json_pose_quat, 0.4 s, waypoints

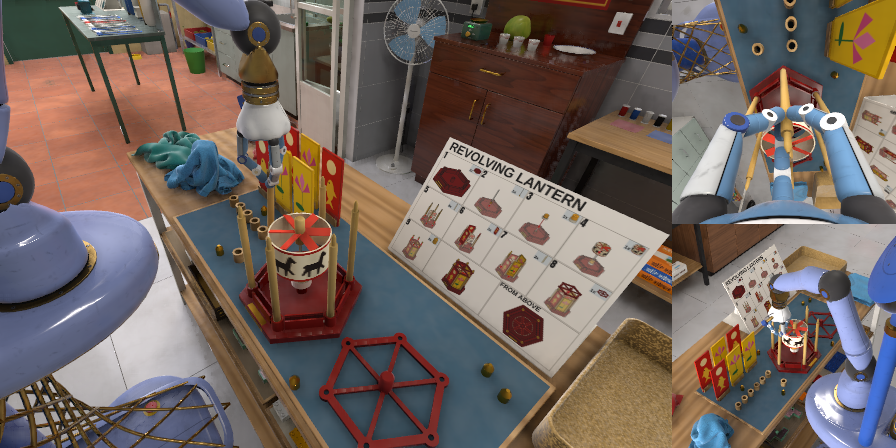R 448 -52 1043, -1 1 -100, 82 -57 -1, 7, tips 0 -7 145, 9 7 146, -14 4 146. Base. Camera 187 -594 1396, 49 61 -62, 80 -60 4
{"arm": {"position": [0.448, -0.052, 1.043], "rotation": [0.006, -0.885, -0.466, 0.001], "gripper": 0.007, "thumb": [0.000, -0.007, 0.145], "index": [0.009, 0.007, 0.146], "middle": [-0.014, 0.004, 0.146]}, "base": [0.000, 0.000, 0.000]}

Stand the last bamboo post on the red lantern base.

{"arm": {"position": [0.447, -0.064, 1.041], "rotation": [0.003, -0.885, -0.465, 0.002], "gripper": 0.000, "thumb": [0.000, -0.002, 0.142], "index": [-0.007, 0.001, 0.136], "middle": [0.008, 0.002, 0.135]}}
